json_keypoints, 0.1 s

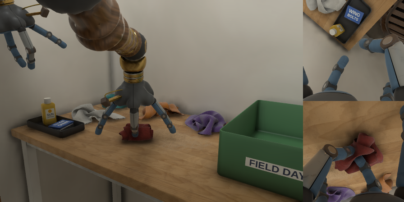R 465 -26 38, 17 11 -98, 82 53 20, 5, tips 0 -10 178, 120 0 175, 0 15 176, -124 0 174. L 320 301 257, 26 0 -97, -17 -98 -4, 41, tips 0 30 179, 146 0 158, 0 -30 179, -144 0 160. Base. Camera -181 -481 339, 83 50 -25, 52 -86 0
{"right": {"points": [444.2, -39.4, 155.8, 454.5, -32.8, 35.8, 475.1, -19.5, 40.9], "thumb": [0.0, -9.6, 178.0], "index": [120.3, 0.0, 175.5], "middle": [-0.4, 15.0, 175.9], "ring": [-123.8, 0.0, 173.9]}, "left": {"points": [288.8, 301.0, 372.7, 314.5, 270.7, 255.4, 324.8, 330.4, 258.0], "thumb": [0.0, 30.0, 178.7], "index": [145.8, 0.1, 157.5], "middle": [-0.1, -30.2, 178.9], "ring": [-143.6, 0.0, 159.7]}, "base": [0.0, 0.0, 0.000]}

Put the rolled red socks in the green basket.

{"right": {"points": [446.3, -38.8, 169.3, 458.7, -31.1, 49.8, 475.4, -20.8, 53.8], "thumb": [0.0, 11.4, 164.0], "index": [119.0, 0.0, 176.1], "middle": [0.0, -11.6, 158.2], "ring": [-122.2, 0.0, 174.7]}, "left": {"points": [288.5, 301.0, 372.7, 314.3, 270.9, 255.5, 324.6, 330.3, 258.0], "thumb": [0.0, 30.2, 178.8], "index": [145.8, 0.1, 157.6], "middle": [-0.1, -30.4, 178.9], "ring": [-146.9, 0.0, 156.5]}, "base": [0.0, 0.2, 0.000]}
